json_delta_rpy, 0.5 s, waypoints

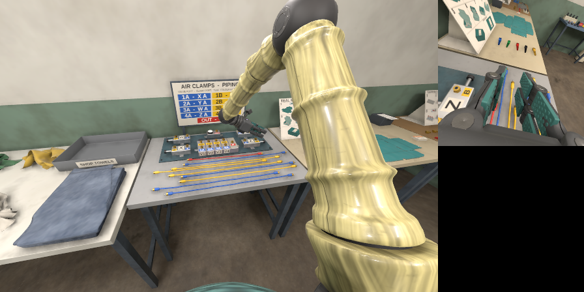R 760 -489 175, -17 -86 -48, -98 19 1, 27. Base. Head -18 34. Camera 134 -28 583, 78 -26 -57, -32 -95 0

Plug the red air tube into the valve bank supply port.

{"arm": {"position": {"x": 0.2, "y": -0.4, "z": -65.9}}}
